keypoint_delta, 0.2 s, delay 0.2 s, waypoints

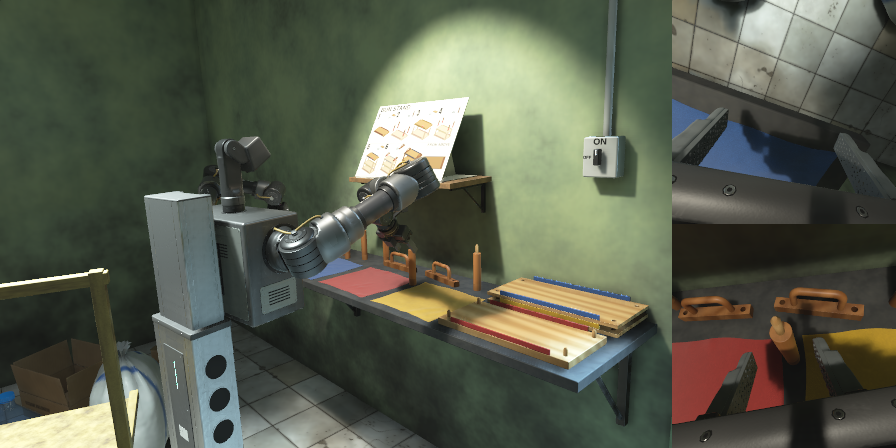R 221 424 1648, 48 71 52, 73 0 -68, 59. L -252 514 1914, 0 100 0, -71 0 70, 110. Base. Camera 1368, -1 19 98, 100 6 0

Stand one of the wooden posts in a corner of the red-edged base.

R520530520500500500500500500 L500499500 B500500500
